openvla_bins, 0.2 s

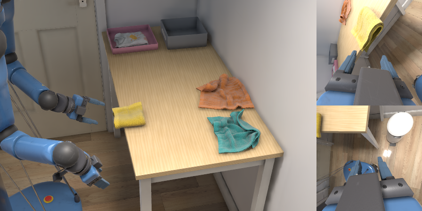R -192 241 1375, 33 45 83, 49 67 -56, 50. L -255 30 1738, 78 23 58, -36 92 13, 74. Base. Camera 1093, 0 -80 -60

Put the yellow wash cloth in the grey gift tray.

128 128 128 128 128 128 135 133 130 131 142 145 132 200 128 128 128
